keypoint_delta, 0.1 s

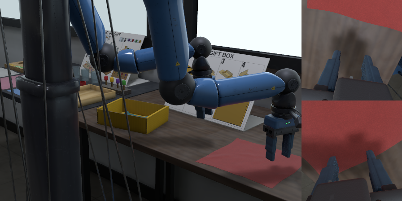R 385 496 1099, 0 100 0, 91 0 42, 50. L 188 437 1303, 10 99 -5, -62 2 -78, 39. Base. Camera 553, 0 29 96, 100 -1 0

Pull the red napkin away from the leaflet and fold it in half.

R511504502511501495495500505 L526514483498499498500500497 B500500500
